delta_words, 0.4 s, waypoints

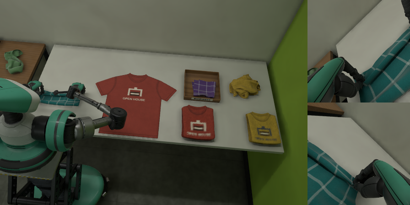R -470 1438 1057, -1 99 10, -8 -10 99, 0, tips 16 45 123, 22 54 127, 4 49 126, -13 47 121, -28 49 109. L -707 1438 1064, 3 99 11, -26 11 -96, 0, tips 12 -43 123, 22 -48 125, 9 -54 127, -12 -47 121, -28 -49 109. Base. Camera 2262, 2 82 57, 100 -2 0

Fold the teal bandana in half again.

R right 2 down 10 away 4 tipnear 6 tipright 1t505535478i497475488m501488493l500501500 L down 10 away 4 tipnear 6 tipleft 2 open 1t509465480i496522489m495514492r500499500l500500500 B500500500
